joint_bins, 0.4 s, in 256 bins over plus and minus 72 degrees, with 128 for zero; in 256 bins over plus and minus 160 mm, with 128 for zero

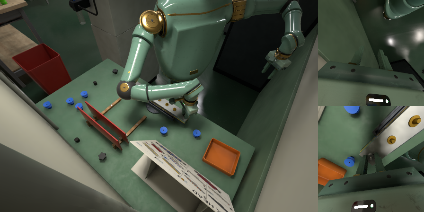R joints 54 41 -68 120 102 -122 23, 368 -168 940, 1 -1 -100, -100 2 -1, 21. L joints 115 83 -121 126 -123 96 -80, 341 374 1031, 0 0 -100, -100 8 0, 42. Torso joints 399. Base. Camera 731 -487 1657, -53 24 -81, 38 92 2

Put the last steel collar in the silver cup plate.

129 128 128 128 129 128 128 129 128 128 128 128 128 128 128 98 128 128 128 128
